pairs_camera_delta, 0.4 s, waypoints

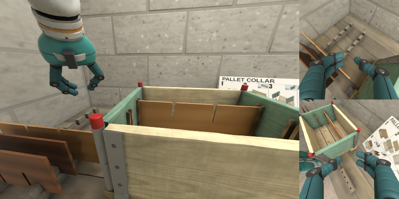R 454 -83 164, -52 55 65, 62 -27 73, 34, tips 0 -26 145, 12 25 147, -12 25 147. L -193 -35 289, -30 56 77, 87 -17 47, 24, tips 0 21 145, 12 -20 146, -12 -20 146. Base. Head 3 20. Camera 1077, 0 -94 -34

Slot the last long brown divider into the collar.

R: position x=+0 y=+0 z=+0 grip=+1 thumb thumb_x=+0 thumb_y=-1 thumb_z=+1 index index_x=+0 index_y=+0 index_z=+0 middle middle_x=+0 middle_y=+0 middle_z=+0 | L: position x=-68 y=+27 z=+1 rotation rx=-0.9 ry=-24.4 rz=-9.5 grip=+1 thumb thumb_x=+0 thumb_y=+0 thumb_z=+0 index index_x=+0 index_y=+0 index_z=+0 middle middle_x=+0 middle_y=+0 middle_z=+0 | base forward=+0 left=+0 turn_left=+0.0 | head pan=-0.1 tilt=+0.0
